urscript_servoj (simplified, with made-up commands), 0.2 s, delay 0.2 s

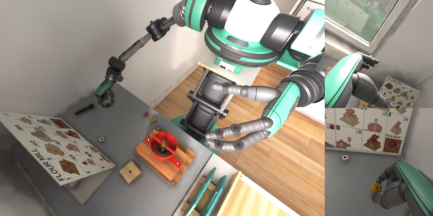R joints -4 49 0 98 39 -49 44, 486 -411 77, 15 28 -95, 89 -46 1, 10, tips 15 30 124, 16 66 125, 6 44 64, -10 41 57, -21 41 52. L joints 65 49 -37 117 -124 61 -74, 534 79 535, 33 -88 -35, -93 -37 4, 96, tips 15 12 123, 21 -106 124, 4 -106 125, -13 -107 122, -28 -104 102. Torso joints 368. Base. Camera 733 87 775, -48 -30 -82, -59 81 5
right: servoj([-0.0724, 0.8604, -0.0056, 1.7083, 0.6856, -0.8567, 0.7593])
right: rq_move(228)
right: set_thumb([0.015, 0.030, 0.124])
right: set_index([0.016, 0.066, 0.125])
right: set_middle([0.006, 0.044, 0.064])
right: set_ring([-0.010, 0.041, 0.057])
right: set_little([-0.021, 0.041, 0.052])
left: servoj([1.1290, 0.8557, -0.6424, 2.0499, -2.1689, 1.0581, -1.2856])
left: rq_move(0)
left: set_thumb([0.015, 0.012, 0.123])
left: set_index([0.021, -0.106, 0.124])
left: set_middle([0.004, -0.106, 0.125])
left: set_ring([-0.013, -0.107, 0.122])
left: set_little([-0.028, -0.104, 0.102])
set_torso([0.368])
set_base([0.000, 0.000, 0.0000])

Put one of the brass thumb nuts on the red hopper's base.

right: servoj([0.0698, 0.8547, -0.1671, 1.7931, 0.8038, -0.9195, 0.5820])
right: rq_move(255)
right: set_thumb([0.017, 0.047, 0.119])
right: set_index([0.018, 0.049, 0.120])
right: set_middle([0.006, 0.045, 0.063])
right: set_ring([-0.011, 0.042, 0.056])
left: servoj([1.1275, 0.8564, -0.6425, 2.0503, -2.1692, 1.0567, -1.2858])
